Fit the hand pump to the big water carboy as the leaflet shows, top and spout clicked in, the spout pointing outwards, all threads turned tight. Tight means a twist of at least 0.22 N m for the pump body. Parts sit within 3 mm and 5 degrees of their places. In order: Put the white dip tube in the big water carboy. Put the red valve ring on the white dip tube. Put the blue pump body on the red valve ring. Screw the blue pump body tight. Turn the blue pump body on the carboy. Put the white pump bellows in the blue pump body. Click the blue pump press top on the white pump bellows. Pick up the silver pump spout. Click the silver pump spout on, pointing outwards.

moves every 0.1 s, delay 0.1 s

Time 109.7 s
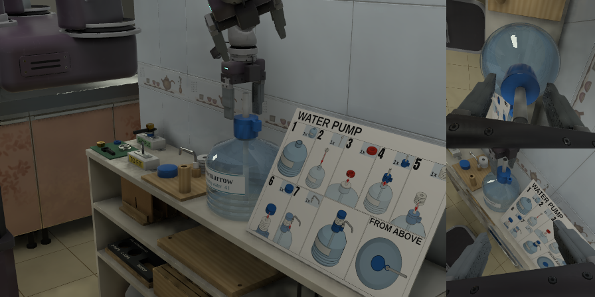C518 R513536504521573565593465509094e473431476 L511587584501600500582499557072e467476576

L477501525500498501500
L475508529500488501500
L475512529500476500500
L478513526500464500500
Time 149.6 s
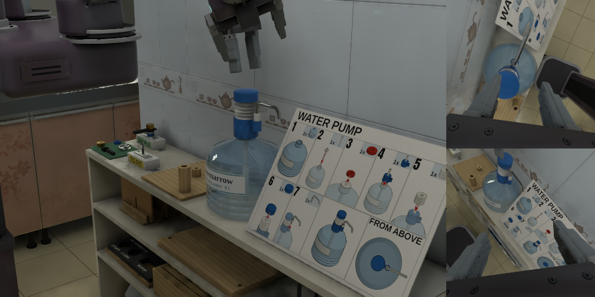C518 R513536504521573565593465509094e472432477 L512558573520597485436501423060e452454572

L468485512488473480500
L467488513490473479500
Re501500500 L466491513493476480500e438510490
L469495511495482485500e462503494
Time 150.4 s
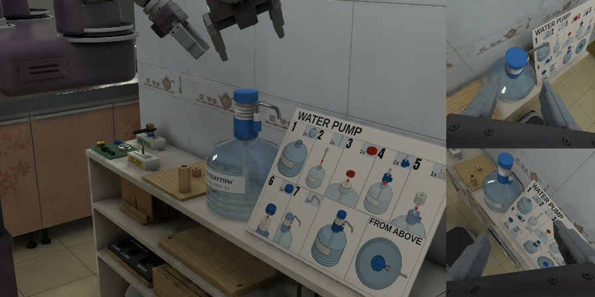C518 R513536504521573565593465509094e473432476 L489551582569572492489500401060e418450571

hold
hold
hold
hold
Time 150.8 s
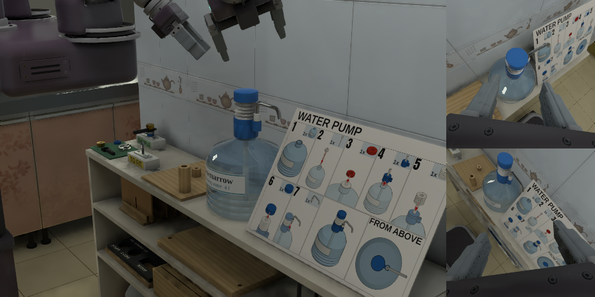C518 R513536504521573565593465509094e473432477 L490551581569572492488500401060e418450571

hold
hold
hold
hold
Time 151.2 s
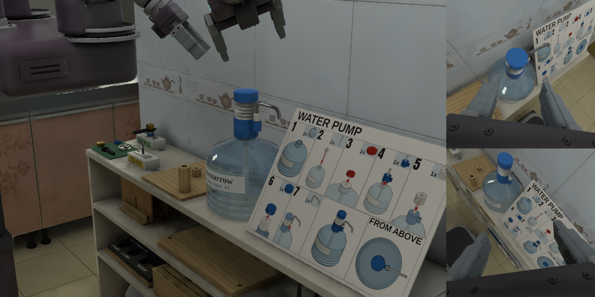C518 R513536504521573565593465509094e473432477 L490551581569572492488500401060e418450571

hold
hold
hold
hold
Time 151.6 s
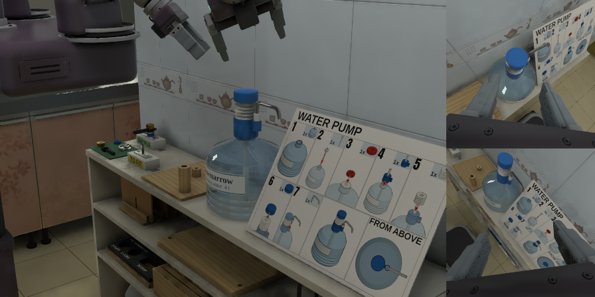C518 R513536504521573565593465509094e473432477 L490551581569572492488500401060e418450571

hold
hold
hold
hold
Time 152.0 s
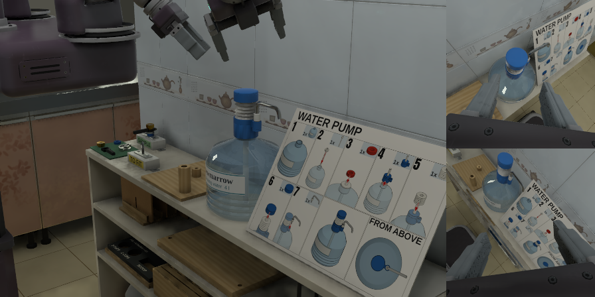C518 R513536504521573565593465509094e473432477 L490551581569572492488500401060e418450571

done
